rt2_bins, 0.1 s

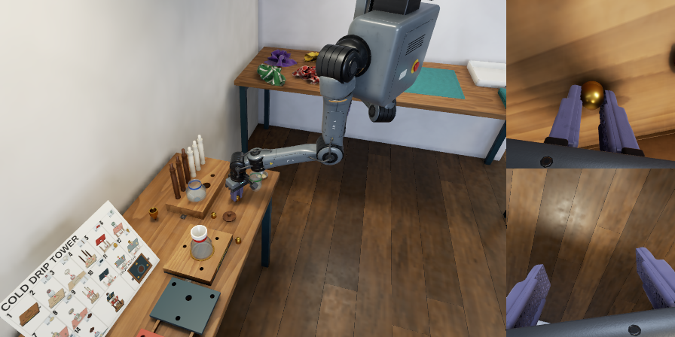R 330 -380 850, 0 0 -100, 58 82 0, 94. L 360 391 745, 14 -2 -99, 9 100 0, 23. Base. Camera -439 1129 1763, 54 -57 -62, -73 -68 -1

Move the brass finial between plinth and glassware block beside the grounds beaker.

0 128 128 128 128 128 128 0 128 128 126 128 128 128 226 128 128 128
